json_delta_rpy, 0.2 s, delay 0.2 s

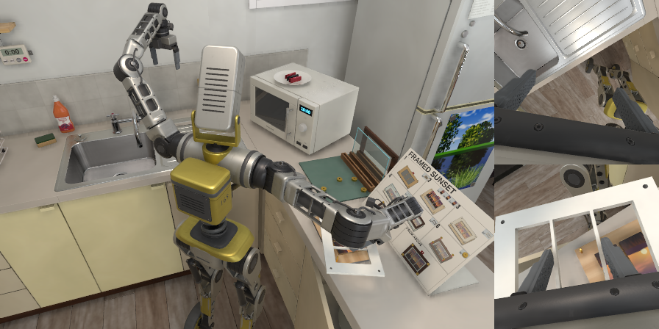R 92 -478 137, -28 64 -72, 91 41 0, 67. L 340 442 500, 0 0 -100, 0 -100 0, 110. Base. Camera -713 -527 1007, 70 39 -60, 48 -88 -1

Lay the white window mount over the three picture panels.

{"right": {"position": {"x": 0.8, "y": 0.6, "z": -0.3}, "grip": 0.52}, "left": {"position": {"x": -0.9, "y": 0.3, "z": 0.2}}, "base": {"forward": 0.8, "left": 0.0, "turn_left": 4.3}}
